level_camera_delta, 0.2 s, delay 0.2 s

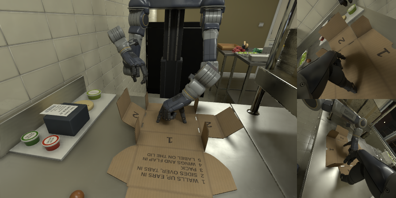R -49 264 704, 4 100 -8, 76 -8 -64, 38, tips 15 22 125, 24 73 126, 6 76 125, -10 40 66, -22 39 60. L 95 390 542, -1 100 -1, 100 1 -3, 71, tips 15 12 123, 15 -103 124, 6 -44 75, -10 -40 66, -22 -39 59. Base. Camera 404, 0 46 89, 100 0 0

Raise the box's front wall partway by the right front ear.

R524519494499474502488t500505499i500493499m500493499l500500500 L502511501501500499485t499487503i499512502l500500500 B500500500
